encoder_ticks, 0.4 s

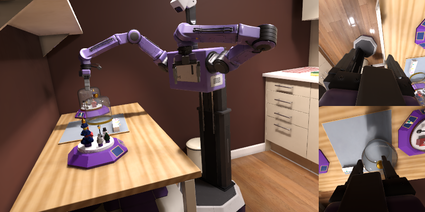R joints 141 14 -19 70 23 -75 20, 584 -462 256, 10 -4 -99, -39 -92 0, 56. L joints 149 68 57 128 79 119 -120, 361 250 303, 0 0 -100, 71 -71 0, 94. Torso joints 758. Base. Camera 1100 1011 459, -58 -78 -24, -78 61 -10
3653,2203,1834,2842,2306,1199,2275,56,3744,2824,2701,3500,2949,3406,678,94,758,0,0,2048

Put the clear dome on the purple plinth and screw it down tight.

3712,2283,1891,2883,2211,1150,1947,56,3744,2824,2701,3500,2949,3406,678,94,758,0,0,2048
